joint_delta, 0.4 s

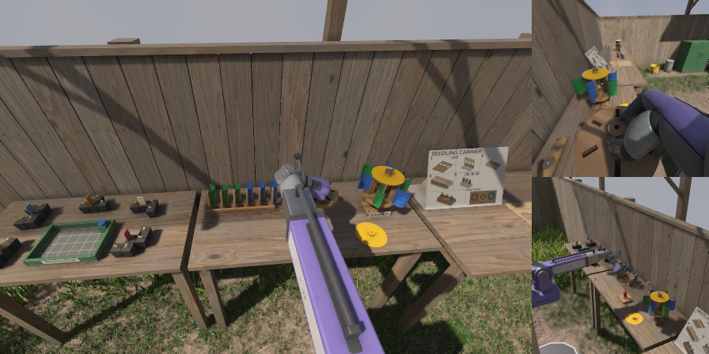R joints 0 92 82 -51 -80 132, 688 -162 257, 57 -27 -78, -43 -90 1, 8, tips 16 26 122, 16 66 123, 7 32 69, -8 29 64, -17 31 56. Torso joints 704. Base. Camera 41 158 875, 77 -12 -63, -15 -99 0

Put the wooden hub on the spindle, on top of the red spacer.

R500416503486552567492t503520494i503481495m500500500r500500498l500500501 B500500500
